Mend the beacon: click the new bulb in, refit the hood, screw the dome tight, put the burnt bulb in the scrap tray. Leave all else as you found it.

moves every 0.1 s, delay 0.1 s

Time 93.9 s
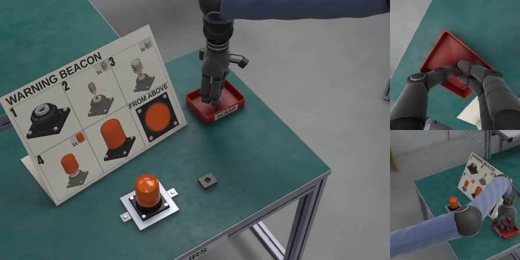C549 R514762509500600500460500408009t500484676i515516677m485516677e608645458

R500499498t500505499i500497499m500496499
Rt500501500i500500501m500500501
Rt500499500i500502500m500502500
R500497499t500497500i500503500m500503500
R500490499t500496499i500504499m500504499
R500479498t500491500i500508500m500508500
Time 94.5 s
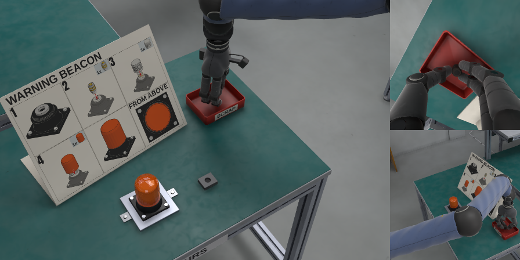C549 R515762509500600500460500408015t500481677i515518678m485519678e608645458

R499462497t500484500i500516500m500516500
R500450496t500477501i500522501m500522501
R503445489t500474500i500526500m500526500e502473488
R506448480t500473500i500528500m500528500e507472487
R509455467t500473500i500528500m500528500
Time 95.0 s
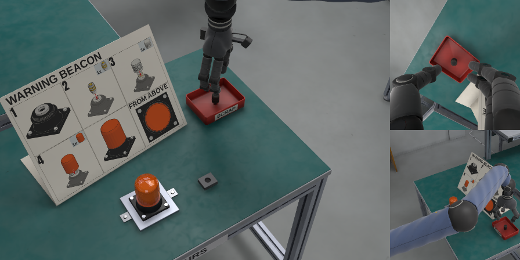C549 R515741506499600500460500408069t500454677i515544678m485545678e610635454

R512464458t500473500i500528500m500528500e521473486
R514472453t500474500i500525500m500525500e522471483
R514476452t500479500i500518500m500518500e522477486
R512483461i500512500m500512500e518488492
R508489474t500494500i500509499m500509499
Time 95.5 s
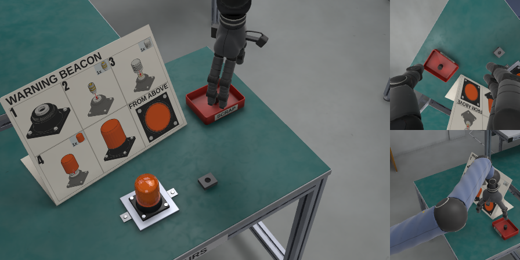C549 R522724484499600501460501408147t500414677i515583679m485584679e623620446

R504495487t500494499
Rt500496500i500503500
Rt500498499
R499499498
hold
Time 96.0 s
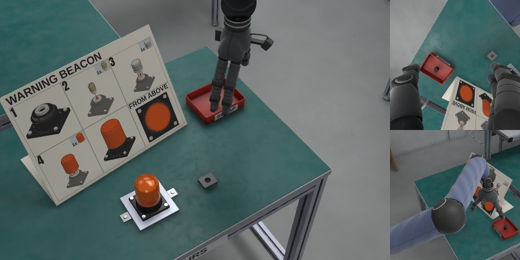C549 R523723480500600500460500408152t500408677i515591678m485590678e626618445

hold
hold
hold
hold
hold
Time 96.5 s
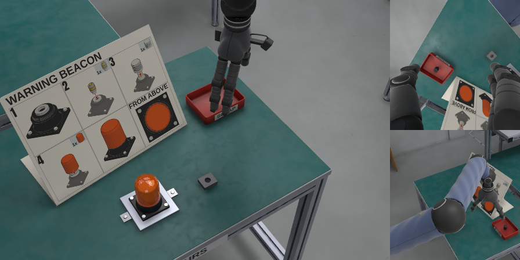C549 R523723480500600500460500408152t500408676i515590678m485590678e626618445

hold
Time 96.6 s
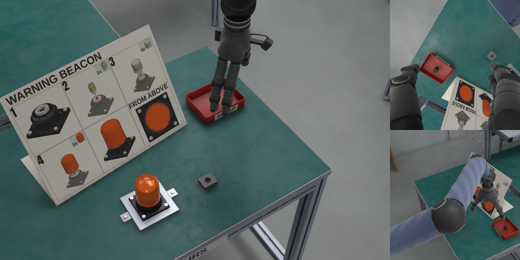C549 R523723480500600500460500408152t500408676i515590678m485590678e626618445

hold
hold
hold
hold
hold
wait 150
done
